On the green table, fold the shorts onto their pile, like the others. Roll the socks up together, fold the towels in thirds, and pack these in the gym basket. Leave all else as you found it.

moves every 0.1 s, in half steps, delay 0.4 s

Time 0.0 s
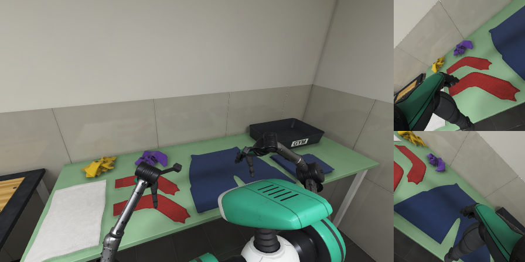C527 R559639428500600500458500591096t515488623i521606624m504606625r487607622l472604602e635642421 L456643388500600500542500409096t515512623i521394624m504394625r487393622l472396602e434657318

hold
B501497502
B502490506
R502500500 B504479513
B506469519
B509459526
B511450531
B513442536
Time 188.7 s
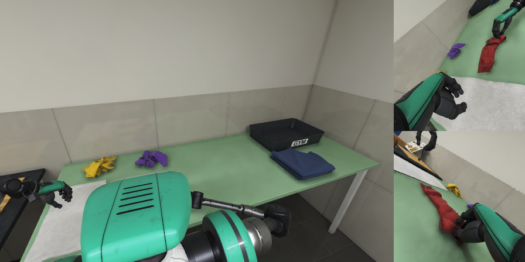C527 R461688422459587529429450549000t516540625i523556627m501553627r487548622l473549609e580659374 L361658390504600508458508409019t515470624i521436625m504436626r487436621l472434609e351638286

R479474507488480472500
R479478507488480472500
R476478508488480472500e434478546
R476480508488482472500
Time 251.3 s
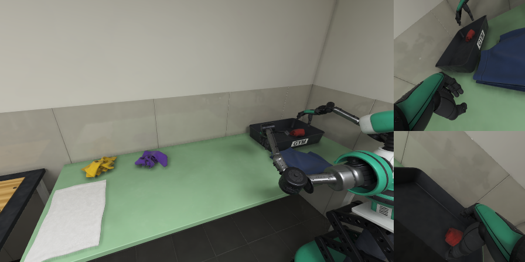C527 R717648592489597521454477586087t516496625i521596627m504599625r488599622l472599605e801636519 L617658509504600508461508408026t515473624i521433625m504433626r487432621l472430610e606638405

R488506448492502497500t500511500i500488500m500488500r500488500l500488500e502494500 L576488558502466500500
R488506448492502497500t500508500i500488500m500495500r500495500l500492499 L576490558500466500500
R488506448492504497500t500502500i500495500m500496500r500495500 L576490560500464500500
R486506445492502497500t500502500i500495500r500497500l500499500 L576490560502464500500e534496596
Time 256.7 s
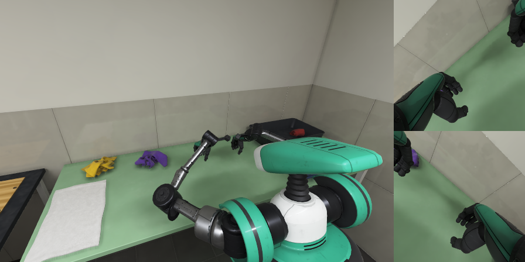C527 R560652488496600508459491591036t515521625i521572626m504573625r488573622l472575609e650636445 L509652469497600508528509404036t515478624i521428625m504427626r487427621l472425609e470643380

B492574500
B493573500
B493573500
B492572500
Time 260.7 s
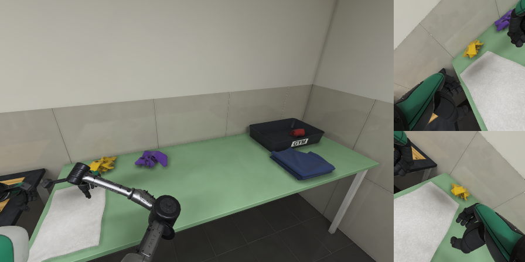C527 R383652401496600508459491591036t515521625i521572626m504573625r488573622l472575609e474636359 L333652383497600508528509404036t515478624i521428625m504427626r487427621l472425609e293643294

R500530498498500500500 L503530496498500500500
R501550496 L503550496
R499562494496500497500 L503564494496500499500
R501570494496500497500 L503572492496500497500
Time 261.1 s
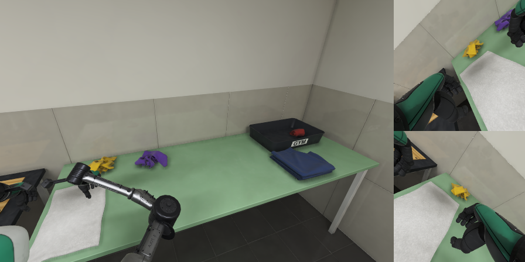C527 R383653402496600508459491591036t515521625i521572626m504573625r488573622l472575609e474636359 L333653383497600508528509404036t515478624i521428625m504427626r487427621l472425609e293643294

R499570494496500499500 L503570492496500497500
R501572492496500499500 L503572492
R499572492496500497500e507522493 L505570493496500499500
R501572494e505520495 L505572493
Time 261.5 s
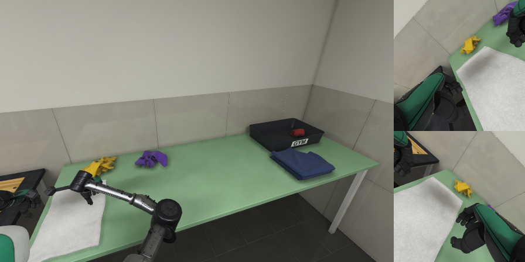C527 R383663401497600506459493591036t515521625i521572626m504573625r488573622l472575609e475640359 L333663382498600506528507404036t515478624i521428625m504427626r487427621l472425609e293647292

R501568494496500499500 L503568492496500499500e498518486
R501552494 L503554494
R500528498 L500528498
R500514498 L500514498
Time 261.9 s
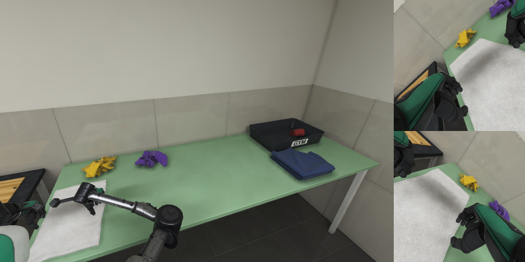C527 R383678399499600504459496591036t515521625i521572626m504573625r488573622l472575609e476646357 L334678380499600504528504404036t515478624i521428625m504427626r487427621l472425609e292653289

L500504498
hold
hold
hold
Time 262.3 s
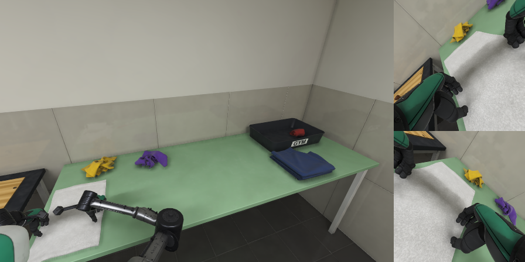C527 R383687399499600502459498591036t515521625i521572626m504573625r488573622l472575609e477649356 L335687380499600502528502404036t515478624i521428625m504427626r487427621l472425609e292656286

R500500500 L500500500
R500508500 L500508500
R500516500 L500516500
R500516498 L502516500
R500510498 L500510500
R500508500 L500506500
L500508500
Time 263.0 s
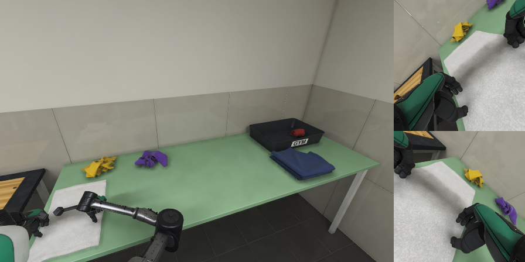C527 R383688399499600502459498591036t515521625i521572626m504573625r488573622l472575609e477650356 L335688379499600502528503404036t515478624i521428625m504427626r487427621l472425609e292656286

Rm501499500 L500508500
L500508500
hold
hold
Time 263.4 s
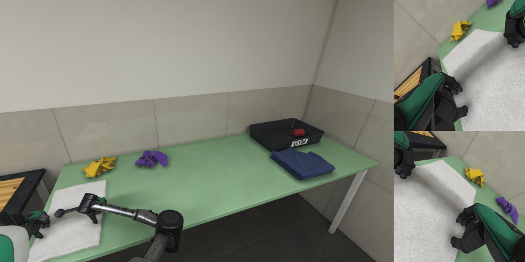C527 R383690398498600502459497591036t515521624i521572626m504573625r488573622l472575609e477651356 L335690380499600503528503404036t515478624i521428625m504427626r487427621l472425609e292657286

Lt500501500m500501499
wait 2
Li501500500
Lt501501501
Rm499500501 Lm500500501
hold
Rt500505500i500495500m500495500r500494500l500495500 Lt500496500i500504500m500504500r500505500l500504500
Rm500494500 Lt500495500m500505500
Rt500505500i500494500m500494500r500494500l500495500 Lt500495500i499504500m500505500r500505500l500505500
Rt500505500i500494500m500495500r500494500l500495500 Lt500495500i500504500m500505500r500504500l500505500
Rt500505500i500494500m500494500r500494500l500495500 Lt500495500i500504500m500505500r500504500l500505500
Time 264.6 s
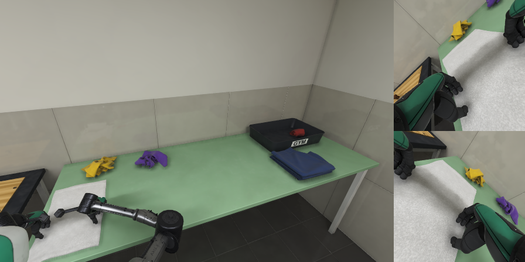C527 R383690398499600502459497591036t515521624i521572626m504572626r488573622l472575609e477651356 L335691380499600502528503404035t515478625i522428625m504428625r487427621l472425609e293657286

Rt500505500i500494500m500494500r500494500l500495500 L500506500t501494500i500504500m500505500r500504500l500506500
R500506500t500505500i500494500m500495500r500494500l500495500 Lt501494500i500505500m500505500r500504500l500506500
Rt500506500i500494500m500494500r500494500l500495500 Lt501494500i500505500m500505500r500504500l500506500
Rt500506500i500493500m500495500r500494499l500495500 Lt500494500i500505500m500506500r500505500l500506500
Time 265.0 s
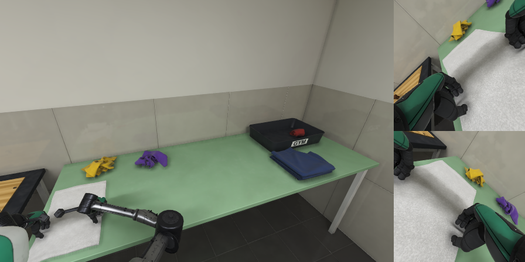C527 R383690398499600502459497591025t515525625i521565626m504565626r488566622l472569609e477651356 L335691379499600502528503404026t514475625i521433625m504434625r487433621l472431610e293658286

Rt501506500i500493500m500495500r500494499l500495500 Lt500494500i500505500m500506500r500505500l500506500
Rt501507500i500493499m500494500r500495500l500495500 Lt500494500i500505500m500506500r500505500l500506500
Rt500508499i500492498m500494500r500496500l500495500 Lt500493499i500505500m500507499r500505500l501506500
Rt500504499m500494499r500495500l500495500 Lt500492499i500506500m500507499r500505500l501506500
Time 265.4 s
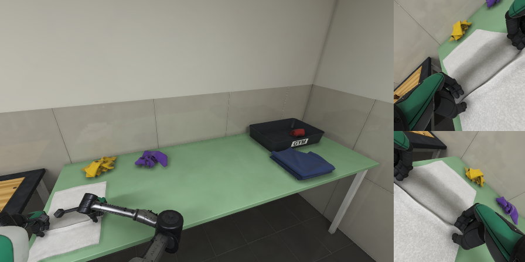C527 R383690398499600502459497591012t514531625i521558626m504558625r488558622l472562609e477651356 L335690379499600503528503404015t515469625i521439625m504439626r487439621l472439610e293658286

Rt501511497i499494498m500497498l500493500 L498508502t500497499i500507499m500507499r500505500
Rt502526491i498487495m501493496 Li500508498m500507499r500505500
Rt504538483i498480491m501491495 L498508500t501488497i499506498m500504498r500505500
Rt505541479i498477489m501490494 Lt502473491i498511495m501506496
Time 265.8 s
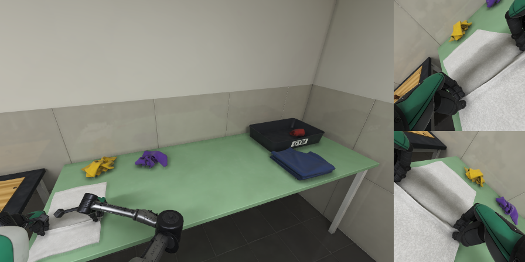C527 R383690398498600502459497591003t515534626i521552626m504553626r488551622l472556609e477651356 L335690379499600503528503404005t515465625i521444626m504445626r487445621l472446610e292657286

Lt504461483i498518492m501509494
Lt505459479i498521490m501511494
Lt506460479
Lt506460479i499522490
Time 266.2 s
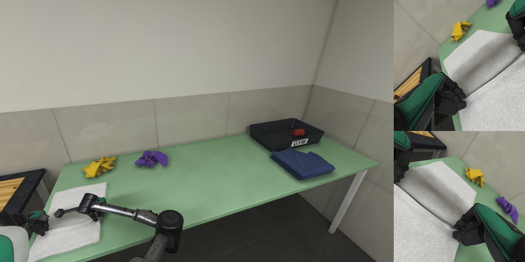C527 R383690398498600502459497591001t515535625i520552626m504551625r488547622l472549609e477651356 L335690380499600503528503404002t515466626i522448626m504449627r487451622l473451610e293657286

hold
Lt505460479
Lm501511494
R500508502
hold
Lt505459479i496522490
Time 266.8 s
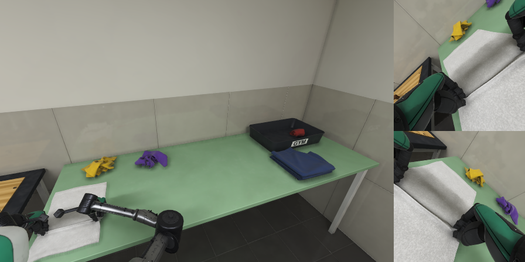C527 R383690398498600502459497591000t515536625i521552626m503551625r488547622l472549609e477651356 L335690379499600503528503404000t515462625i522448626m504450626r487453622l473451610e292658286

hold
hold
R502506502 Li496523489m503511495
hold
